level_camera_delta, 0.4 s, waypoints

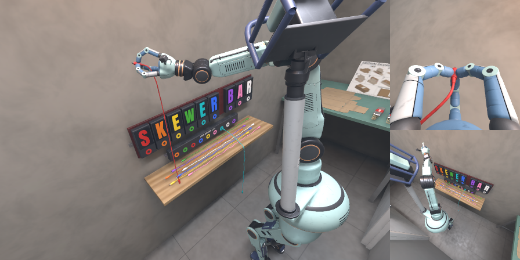R -239 157 710, -98 -21 2, 12 -45 89, 6, tips 0 -12 132, 8 5 132, -10 6 132. Base. Camera 1661, -6 56 83, 99 10 0

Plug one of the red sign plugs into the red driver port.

R516500496494500498505t499518486i476487474m525485473 B500500500
